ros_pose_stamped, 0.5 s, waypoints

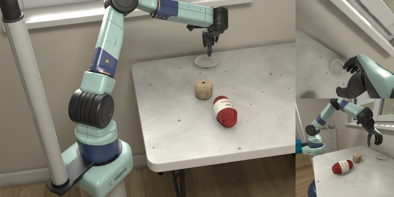R 651 -63 162, 4 3 -100, 75 66 5, 55, tips 15 12 124, 21 82 126, 4 81 125, -12 82 121, -28 84 110. Camera -697 -869 1125, 60 52 -61, 61 -79 -7
pose: {position: {x: 0.6509, y: -0.0633, z: 0.1615}, orientation: {x: 0.412, y: 0.911, z: 0.024, w: 0.012}}
gripper: {position: 0.0546}
thumb: {thumb_x: 0.0148, thumb_y: 0.0119, thumb_z: 0.1241}
index: {index_x: 0.0208, index_y: 0.0817, index_z: 0.1257}
middle: {middle_x: 0.0039, middle_y: 0.0813, middle_z: 0.1253}
ring: {ring_x: -0.0124, ring_y: 0.0821, ring_z: 0.1215}
little: {little_x: -0.0276, little_y: 0.0844, little_z: 0.1095}

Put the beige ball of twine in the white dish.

pose: {position: {x: 0.5514, y: -0.1084, z: 0.1227}, orientation: {x: 0.412, y: 0.911, z: 0.024, w: 0.012}}
gripper: {position: 0.0954}
thumb: {thumb_x: 0.0147, thumb_y: -0.0080, thumb_z: 0.1243}
index: {index_x: 0.0209, index_y: 0.1023, index_z: 0.1259}
middle: {middle_x: 0.0038, middle_y: 0.1018, middle_z: 0.1253}
ring: {ring_x: -0.0124, ring_y: 0.1025, ring_z: 0.1216}
little: {little_x: -0.0278, little_y: 0.1020, little_z: 0.1035}
